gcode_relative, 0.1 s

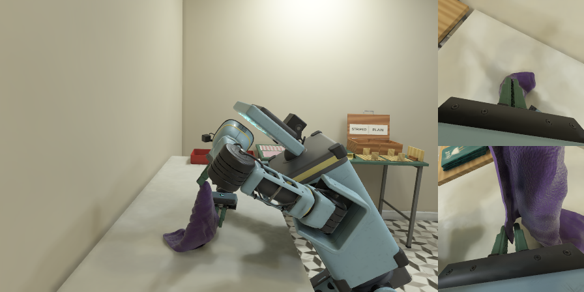R 414 53 94, 12 73 -67, 98 -18 -1, 14. L 471 105 271, 56 19 -81, 31 -95 -1, 3. Base. Camera 315 1151 597, 9 -98 -19, -100 -10 3

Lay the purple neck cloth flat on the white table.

T1 G91 G1 X0.6 Y0.3 Z0.0
T2 G91 G1 X0.0 Y0.0 Z0.0 A0.0 B0.0 C0.0 S0.5
